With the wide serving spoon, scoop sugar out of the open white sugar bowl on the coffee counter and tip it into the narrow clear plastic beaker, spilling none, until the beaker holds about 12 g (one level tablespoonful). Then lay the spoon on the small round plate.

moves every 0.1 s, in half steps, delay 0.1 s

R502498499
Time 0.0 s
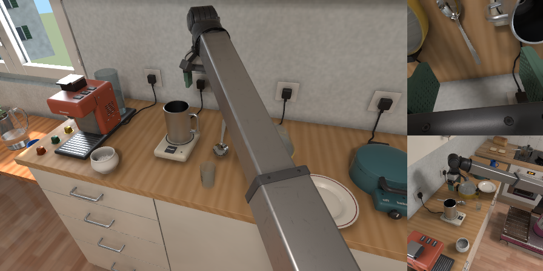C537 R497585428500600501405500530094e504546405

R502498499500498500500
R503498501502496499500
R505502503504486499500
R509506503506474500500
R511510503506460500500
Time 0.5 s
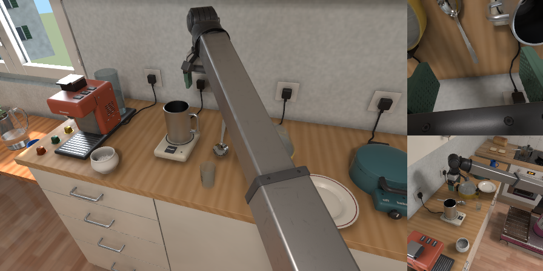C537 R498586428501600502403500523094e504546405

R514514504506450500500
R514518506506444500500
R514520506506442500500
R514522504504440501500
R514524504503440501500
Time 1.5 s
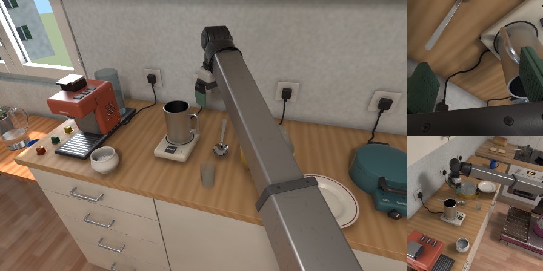C537 R504599430494600505430500429094e512557405

R513528502500440500500
R514530504499442498500
R512530505499442498500
R512530505499440498500
R512532505499440498497
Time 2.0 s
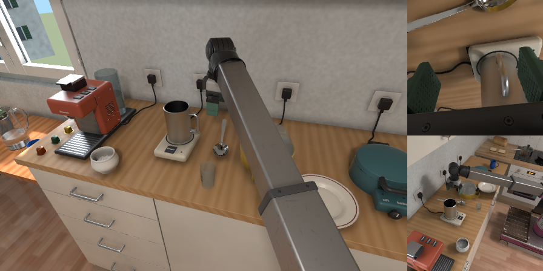C537 R507607431494600502477500403091e515565407

R512534505499442498500
R512534505499442498497
R512532505500440500500
R512534505502440499500
R510534505502440499500
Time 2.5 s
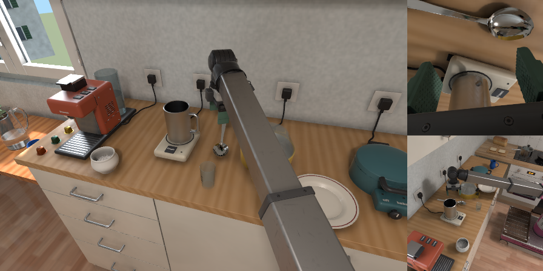C537 R509617433495600498531500405087e517574410

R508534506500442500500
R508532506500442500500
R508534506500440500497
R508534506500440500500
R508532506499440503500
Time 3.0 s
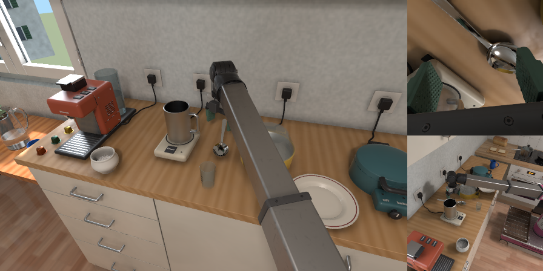C537 R511627435498600497576500435084e517583412

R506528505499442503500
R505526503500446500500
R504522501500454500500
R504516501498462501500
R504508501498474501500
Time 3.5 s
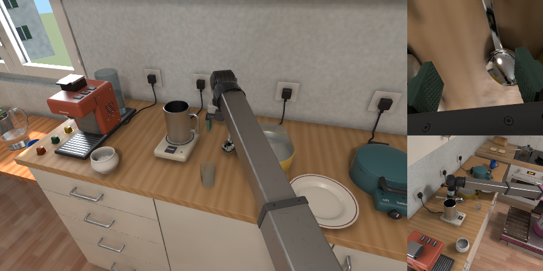C537 R512635435499600495597500477084e518590414

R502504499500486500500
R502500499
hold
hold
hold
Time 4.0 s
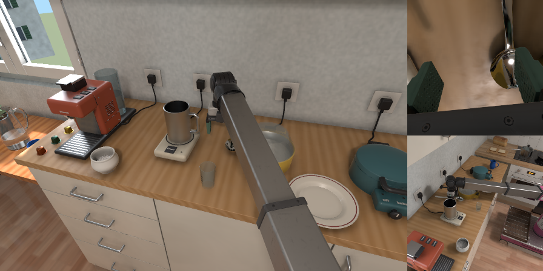C537 R512636436500600495599500486084e518592414

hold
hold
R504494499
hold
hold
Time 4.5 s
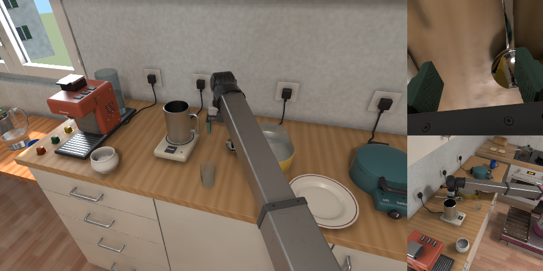C537 R512635436500600495599500486084e518592414

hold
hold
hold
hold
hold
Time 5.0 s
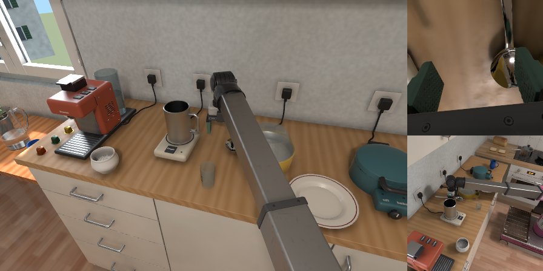C537 R512635436500600495599500486084e518592414

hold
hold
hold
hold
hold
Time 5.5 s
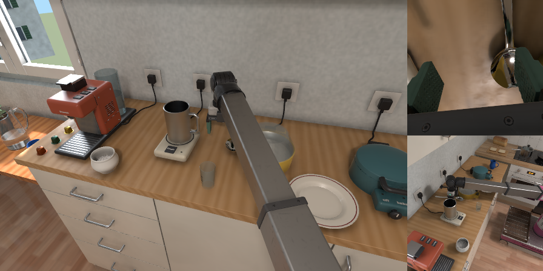C537 R512635436500600495599500486084e518592414

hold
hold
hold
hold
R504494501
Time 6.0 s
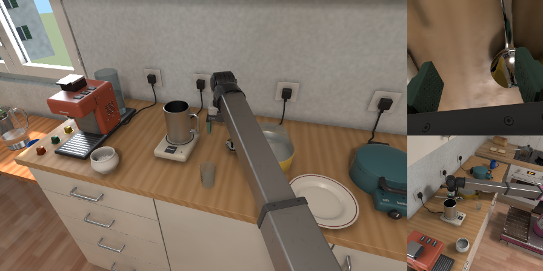C537 R512635436500600495599500486084e518592414

R509494503500498500500
R519492508
R530492516500496500500
R540492521
R545494523501496502500
